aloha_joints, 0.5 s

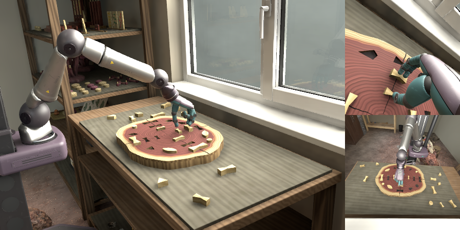R joints 49 39 31 85 -10 28 -15, 611 -225 85, -5 3 -100, 99 -11 -5, 41, tips 15 19 124, 24 75 125, 7 75 126, -10 41 64, -22 39 59. Torso joints 516. Base. Camera -97 -1412 582, 46 83 -31, 86 -50 -6
[0.847, 0.677, 0.535, 1.492, -0.178, 0.492, -0.257, 0.43, 0.015, 0.019, 0.124, 0.024, 0.075, 0.125, 0.007, 0.075, 0.126, -0.010, 0.041, 0.064, -0.022, 0.039, 0.059, 0.516, 0.000, 0.000, 0.000]

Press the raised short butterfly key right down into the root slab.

[0.806, 0.698, 0.489, 1.512, -0.209, 0.446, -0.232, 0.43, 0.015, 0.019, 0.124, 0.024, 0.075, 0.125, 0.007, 0.075, 0.126, -0.010, 0.040, 0.066, -0.021, 0.039, 0.059, 0.516, 0.000, 0.000, 0.000]
